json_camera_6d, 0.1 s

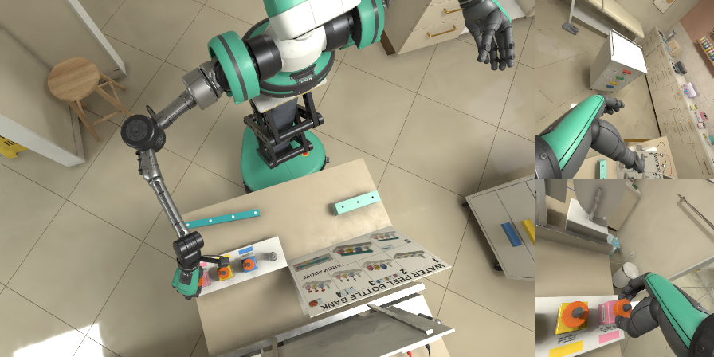R -221 329 927, 1 27 96, -27 93 -26, 27, tips 13 25 124, 24 65 125, 6 69 125, -10 43 56, -22 42 51. L 522 -272 663, 4 100 7, -88 7 -47, 96, tips 15 12 123, 21 -106 124, 4 -106 125, -13 -107 122, -28 -104 102. Base. Camera 1110, 0 -27 -96
{"right": {"position": [-0.221, 0.329, 0.927], "rotation": [0.964, 0.252, -0.086, -0.266, 0.929, -0.259], "gripper": 0.027, "thumb": [0.013, 0.025, 0.124], "index": [0.024, 0.065, 0.125], "middle": [0.006, 0.069, 0.125], "ring": [-0.010, 0.043, 0.056], "little": [-0.022, 0.042, 0.051]}, "left": {"position": [0.522, -0.272, 0.663], "rotation": [0.477, 0.045, -0.878, -0.878, 0.070, -0.474], "gripper": 0.096, "thumb": [0.015, 0.012, 0.123], "index": [0.021, -0.106, 0.124], "middle": [0.004, -0.106, 0.125], "ring": [-0.013, -0.107, 0.122], "little": [-0.028, -0.104, 0.102]}, "base": [0.000, 0.000, 0.000]}

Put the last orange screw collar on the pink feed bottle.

{"right": {"position": [-0.222, 0.330, 0.929], "rotation": [0.903, 0.411, -0.121, -0.429, 0.870, -0.243], "gripper": 0.014, "thumb": [0.013, 0.026, 0.123], "index": [0.024, 0.065, 0.124], "middle": [0.006, 0.068, 0.125], "ring": [-0.010, 0.044, 0.056], "little": [-0.022, 0.042, 0.051]}, "left": {"position": [0.522, -0.271, 0.663], "rotation": [0.477, 0.045, -0.878, -0.878, 0.070, -0.474], "gripper": 0.096, "thumb": [0.015, 0.012, 0.123], "index": [0.021, -0.106, 0.124], "middle": [0.004, -0.106, 0.125], "ring": [-0.013, -0.107, 0.122], "little": [-0.028, -0.104, 0.102]}, "base": [0.000, 0.000, 0.000]}
